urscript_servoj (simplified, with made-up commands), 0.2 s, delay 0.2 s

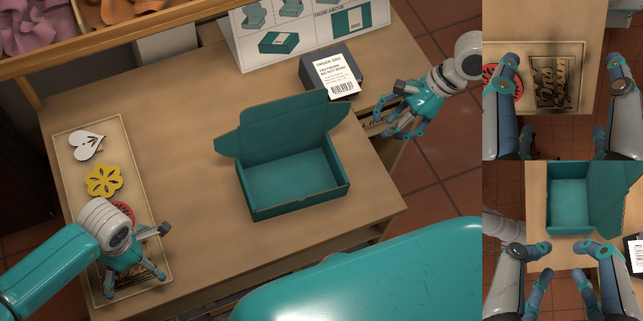R joints 66 82 -59 120 117 -61 95, 389 -218 193, 1 57 -82, 67 -62 -42, 40, tips 0 -27 124, 26 0 123, 0 27 123, -26 0 123. L joints 70 92 -79 133 -92 73 -77, 325 354 100, 0 1 -100, -70 -72 -1, 126, tips 0 73 123, 73 0 123, 0 -73 123, -73 0 123. Torso joints 468. Base. Camera -56 225 1168, 43 -13 -89, -33 -94 -2
right: servoj([1.1445, 1.4310, -1.0310, 2.1004, 2.0501, -1.0563, 1.6635])
right: rq_move(174)
right: set_thumb([0.000, -0.027, 0.124])
right: set_index([0.026, 0.000, 0.123])
right: set_middle([0.000, 0.027, 0.123])
right: set_ring([-0.026, 0.000, 0.123])
left: servoj([1.2265, 1.5980, -1.3822, 2.3282, -1.6002, 1.2695, -1.3366])
left: rq_move(0)
left: set_thumb([0.000, 0.073, 0.123])
left: set_index([0.073, 0.000, 0.123])
left: set_middle([0.000, -0.073, 0.123])
left: set_ring([-0.073, 0.000, 0.123])
set_torso([0.468])
set_base([0.000, 0.000, 0.0000])

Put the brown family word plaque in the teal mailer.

right: servoj([1.1451, 1.4316, -1.0310, 2.1030, 2.0487, -1.0553, 1.6662])
right: rq_move(173)
right: set_index([0.027, 0.000, 0.123])
left: servoj([1.1966, 1.6542, -1.3880, 2.3340, -1.6044, 1.2387, -1.3857])
left: set_index([0.072, 0.000, 0.123])
left: set_middle([0.000, -0.072, 0.123])
left: set_ring([-0.072, 0.000, 0.123])
set_base([0.000, 0.000, -0.0001])
